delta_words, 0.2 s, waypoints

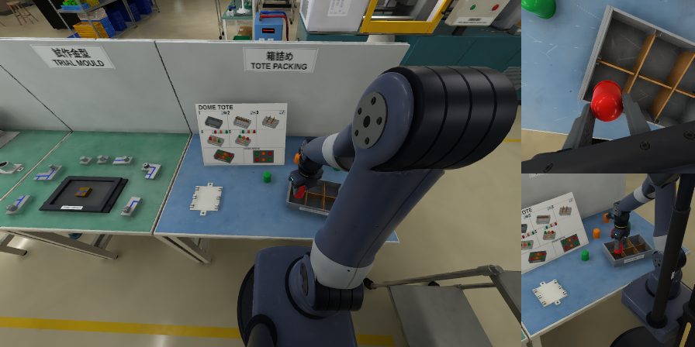R 161 598 361, 0 100 0, 92 0 40, 38. Base. Camera 713, 0 81 59, 100 0 0

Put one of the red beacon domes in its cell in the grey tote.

R right 1 down 14 near 1 close 10 B500500500
